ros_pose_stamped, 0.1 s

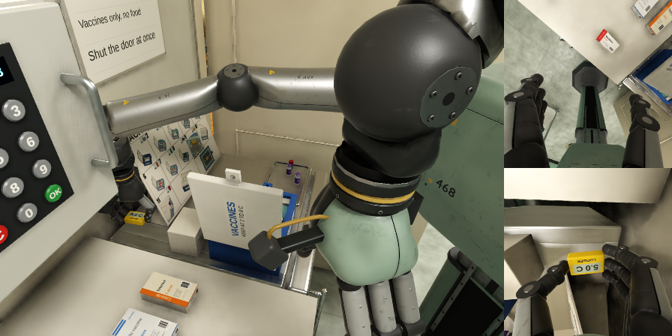R 665 -476 85, 1 -13 -99, 87 -48 7, 52, tips 0 -37 145, 23 30 147, 0 32 147, -23 30 147. L 407 61 376, 0 0 -100, 0 -100 0, 126, tips 0 76 145, 23 -74 147, 0 -74 147, -23 -74 147. Base. Camera 547 202 665, -26 -78 -57, -95 31 1
right_pose: {position: {x: 0.6655, y: -0.4761, z: 0.0851}, orientation: {x: 0.861, y: 0.505, z: -0.028, w: 0.058}}
right_gripper: {position: 0.0519}
right_thumb: {thumb_x: 0.0000, thumb_y: -0.0372, thumb_z: 0.1446}
right_index: {index_x: 0.0230, index_y: 0.0299, index_z: 0.1467}
right_middle: {middle_x: 0.0000, middle_y: 0.0324, middle_z: 0.1467}
right_ring: {ring_x: -0.0230, ring_y: 0.0297, ring_z: 0.1468}
left_pose: {position: {x: 0.4070, y: 0.0607, z: 0.3761}, orientation: {x: -1.000, y: 0.000, z: 0.001, w: 0.001}}
left_gripper: {position: 0.1261}
left_thumb: {thumb_x: 0.0000, thumb_y: 0.0757, thumb_z: 0.1449}
left_index: {index_x: 0.0230, index_y: -0.0741, index_z: 0.1465}
left_middle: {middle_x: 0.0000, middle_y: -0.0741, middle_z: 0.1465}
left_ring: {ring_x: -0.0230, ring_y: -0.0741, ring_z: 0.1465}
base: {forward: 0.0000, left: 0.0000, turn_left: 0.000}

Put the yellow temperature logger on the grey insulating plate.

right_pose: {position: {x: 0.6643, y: -0.4756, z: 0.1329}, orientation: {x: 0.861, y: 0.504, z: -0.029, w: 0.057}}
right_gripper: {position: 0.0370}
right_thumb: {thumb_x: 0.0000, thumb_y: -0.0324, thumb_z: 0.1440}
right_index: {index_x: 0.0230, index_y: 0.0278, index_z: 0.1464}
right_middle: {middle_x: 0.0000, middle_y: 0.0297, middle_z: 0.1458}
right_ring: {ring_x: -0.0230, ring_y: 0.0286, ring_z: 0.1466}
left_pose: {position: {x: 0.4065, y: 0.0612, z: 0.3762}, orientation: {x: -1.000, y: 0.000, z: 0.001, w: 0.001}}
base: {forward: -0.0003, left: -0.0001, turn_left: 0.000}
